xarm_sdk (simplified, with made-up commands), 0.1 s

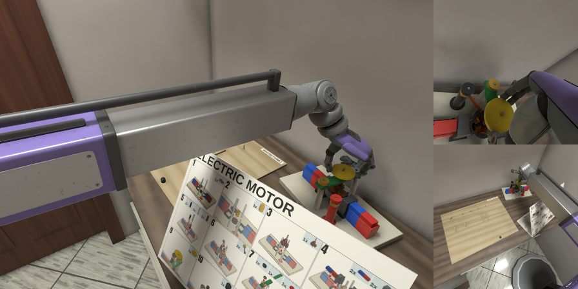R 921 -79 145, 0 2 -100, 71 -70 -1, 52, tips 15 12 122, 25 79 123, 7 80 123, -8 29 65, -17 31 56. Base. Camera 387 -352 584, 41 72 -57, 86 -51 -3
arm.set_servo_cartesian([920.7, -78.7, 145.4, -179.2, -0.6, 45.4])
arm.set_gripper_position(478)
arm.move_thumb(14.8, 12.2, 122.4)
arm.move_index(24.6, 78.8, 122.9)
arm.move_middle(6.6, 80.2, 123.5)
arm.move_ring(-8.3, 28.5, 64.5)
arm.move_little(-17.1, 31.3, 56.5)
base.move(0.0, 0.0, 0.0)

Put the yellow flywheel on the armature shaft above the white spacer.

arm.set_gripper_position(501)
arm.move_thumb(14.9, 10.3, 122.4)
arm.move_index(24.6, 80.8, 122.9)
arm.move_middle(6.6, 82.2, 123.5)
arm.move_ring(-8.0, 28.6, 63.2)
arm.move_little(-16.6, 31.3, 57.1)
